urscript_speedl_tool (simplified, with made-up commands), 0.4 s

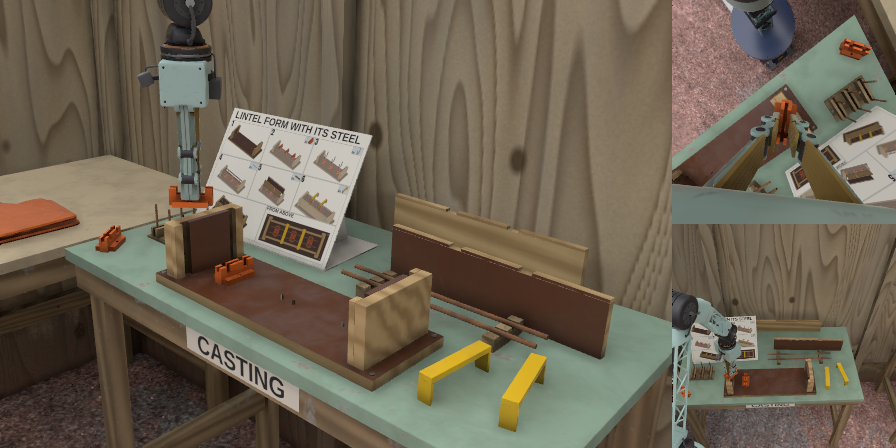R -268 410 1305, -2 100 2, -6 -2 100, 18. Base. Camera 1462, 1 35 94, 100 -2 0

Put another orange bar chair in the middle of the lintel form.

speedl(in_tool([-0.185, -0.135, 0.038, 0.00, 0.00, -0.65]), a=5)
rq_move(240)
set_base([0.000, 0.000, 0.000])
